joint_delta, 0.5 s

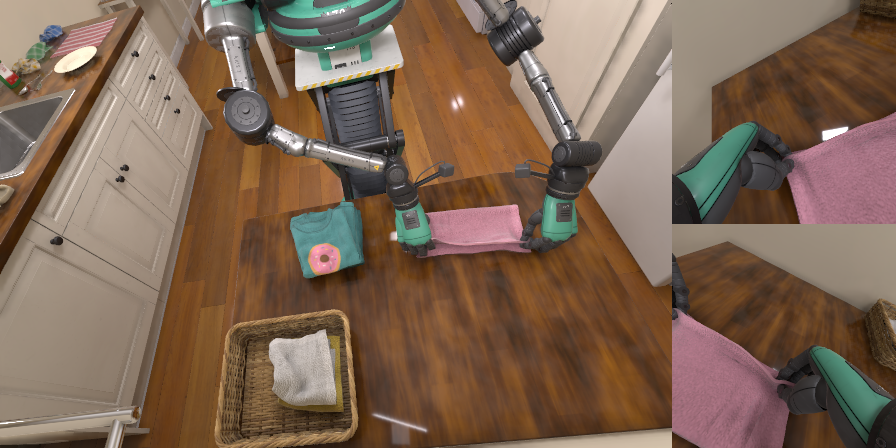R joints 60 5 -101 72 32 -55 98, 440 125 808, -15 24 -96, 99 -4 -16, 0, tips 15 49 121, 23 59 126, 3 56 126, -13 54 122, -28 55 109. L joints 12 38 -13 76 55 -56 -1, 478 348 806, -18 -24 -95, -98 4 18, 0, tips 21 -48 121, 24 -58 126, 4 -49 122, -12 -50 121, -27 -52 109. Torso joints 375. Base. Camera 853 16 1556, -56 -13 -82, 7 98 -20

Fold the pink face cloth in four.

R502504496512498495508517t500479504i498505499m501507500r500510500l500511500 Lt499473484i495522490m500502499r500500500l500499500
